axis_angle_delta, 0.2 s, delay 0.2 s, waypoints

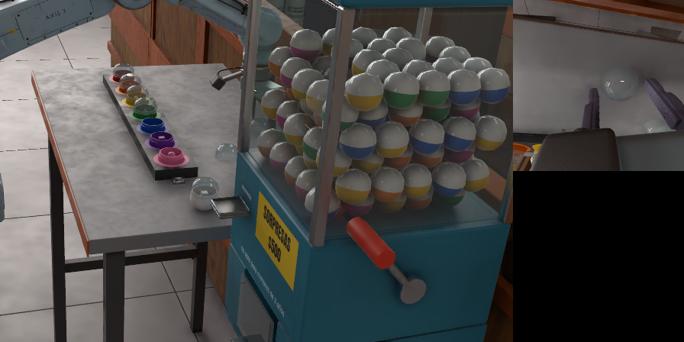R 731 132 28, 0 0 -100, 34 -94 0, 60. Base. Camera 111 -1442 703, 34 83 -43, 94 -34 8

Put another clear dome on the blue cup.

position: 0.2 -0.4 -1.2; rotation: -0.11 0.51 0.85 0.5
base: 0.0 0.1 0.0
